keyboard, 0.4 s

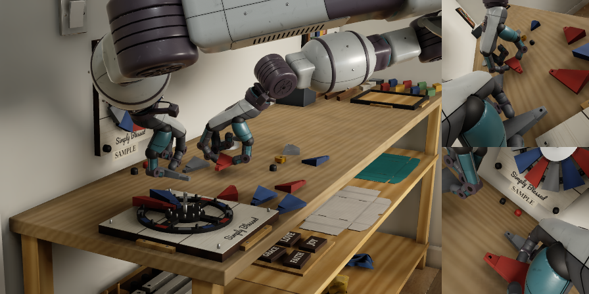R 23 509 1698, 2 100 -1, -94 2 34, 19, tips 24 31 134, 25 84 135, 9 56 79. L -116 486 1534, -6 100 4, -45 0 -89, 18, tips 25 -31 134, 25 -84 135, 9 -55 79. Base. Camera 531, 1 27 96, 100 -2 0

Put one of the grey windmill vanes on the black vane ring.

R> x15 L> d25 r17 s52 e28 j3 x15
